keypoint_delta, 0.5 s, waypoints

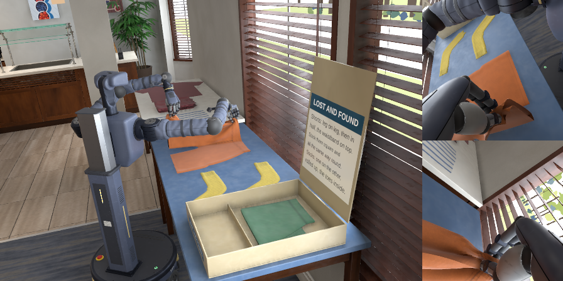R 72 784 2257, 29 92 24, 11 -29 95, 1, tips 18 30 124, 21 48 125, 4 45 124, -12 47 122, -28 49 109. L -310 686 2166, -14 98 14, -45 -19 87, 0, tips 15 -43 125, 21 -57 127, 4 -57 125, -13 -49 122, -28 -50 109. Base. Camera 938, -3 38 93, 100 9 0

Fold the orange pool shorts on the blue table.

R502500490500498504499501495t503540480i497478487m501490494r500500500l500500500 L504500483500499502499499501t506458475i497529486m500512494r501501500l500501500 B500500500
